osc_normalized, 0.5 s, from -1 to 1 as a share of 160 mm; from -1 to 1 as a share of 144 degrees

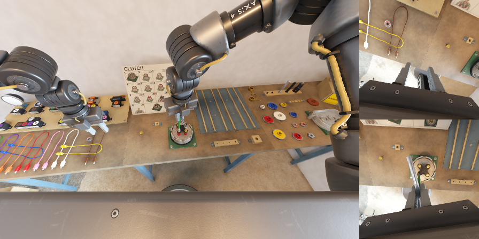R 427 -1 231, 9 4 -100, 38 -92 0, 8. L 386 345 194, 0 0 -100, 22 -98 0, 43. Base. Head 0 54. Camera 123 0 639, 58 0 -81, 0 -100 0

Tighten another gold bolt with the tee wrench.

[0.030, 0.012, -0.008, -0.008, 0.022, 0.000, 1.00, 0.000, 0.000, 0.000, 0.000, 0.000, 0.000, 0.22, 0.000, 0.000, 0.000, 0.000, 0.000]
